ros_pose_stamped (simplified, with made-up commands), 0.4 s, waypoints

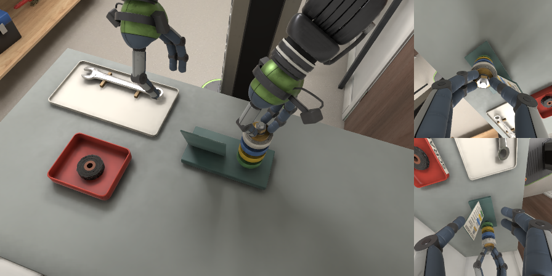R 535 -270 185, 12 27 -96, -91 42 0, 63, tips 0 -41 146, 12 40 146, -12 39 146. L 614 -82 163, -1 2 -100, 56 -83 -2, 19, tips 0 20 146, 12 -16 147, -12 -17 147. Base. Camera 922 -186 596, -53 1 -85, -7 100 5
right_pose: {position: {x: 0.5354, y: -0.2704, z: 0.1850}, orientation: {x: -0.534, y: 0.832, z: 0.081, w: 0.126}}
right_gripper: {position: 0.0633}
right_thumb: {thumb_x: 0.0000, thumb_y: -0.0409, thumb_z: 0.1457}
right_index: {index_x: 0.0115, index_y: 0.0397, index_z: 0.1465}
right_middle: {middle_x: -0.0115, middle_y: 0.0394, middle_z: 0.1463}
left_pose: {position: {x: 0.6138, y: -0.0815, z: 0.1628}, orientation: {x: -0.955, y: -0.296, z: 0.003, w: 0.009}}
left_gripper: {position: 0.0189}
left_thumb: {thumb_x: 0.0000, thumb_y: 0.0195, thumb_z: 0.1457}
left_index: {index_x: 0.0115, index_y: -0.0160, index_z: 0.1466}
left_middle: {middle_x: -0.0115, middle_y: -0.0170, middle_z: 0.1469}
base: {forward: 0.0000, left: 0.0000, turn_left: 0.000}

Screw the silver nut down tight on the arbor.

right_pose: {position: {x: 0.5356, y: -0.2705, z: 0.1848}, orientation: {x: -0.534, y: 0.832, z: 0.081, w: 0.126}}
right_gripper: {position: 0.0637}
right_thumb: {thumb_x: 0.0000, thumb_y: -0.0408, thumb_z: 0.1458}
right_index: {index_x: 0.0115, index_y: 0.0400, index_z: 0.1465}
right_middle: {middle_x: -0.0115, middle_y: 0.0388, middle_z: 0.1463}
left_pose: {position: {x: 0.6139, y: -0.0841, z: 0.1634}, orientation: {x: -0.973, y: -0.230, z: 0.000, w: 0.002}}
left_gripper: {position: 0.0000}
left_thumb: {thumb_x: 0.0000, thumb_y: 0.0069, thumb_z: 0.1415}
left_index: {index_x: 0.0115, index_y: -0.0059, index_z: 0.1434}
left_middle: {middle_x: -0.0115, middle_y: -0.0065, middle_z: 0.1437}
